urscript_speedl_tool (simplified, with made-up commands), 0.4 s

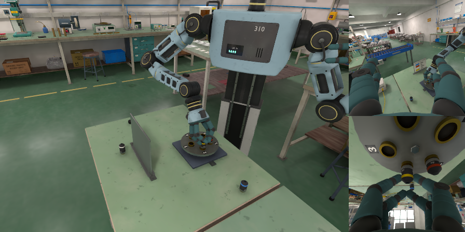R 135 502 647, 29 80 -53, 88 -1 48, 18, tips 18 -16 131, 19 18 131, -19 5 127, -19 -7 128. L 452 120 513, -100 7 -2, -1 16 99, 112, tips 19 66 131, 19 -66 131, -19 -66 131, -19 66 131. Base. Camera 596, 1 51 86, 100 -2 0

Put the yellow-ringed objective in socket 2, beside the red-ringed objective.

right: speedl(in_tool([-0.001, 0.009, -0.003, -0.32, 0.16, -0.47]), a=5)
right: rq_move(184)
right: set_thumb([0.001, -0.037, 0.004])
right: set_index([-0.004, 0.046, 0.007])
right: set_middle([0.000, 0.033, 0.007])
right: set_ring([0.000, -0.031, 0.006])
left: speedl(in_tool([0.000, 0.000, 0.000, 0.00, 0.00, 0.00]), a=5)
left: rq_move(0)
left: set_thumb([0.000, 0.000, 0.000])
left: set_index([0.000, 0.000, 0.000])
left: set_middle([0.000, 0.000, 0.000])
left: set_ring([0.000, 0.000, 0.000])
set_base([0.000, 0.000, 0.000])
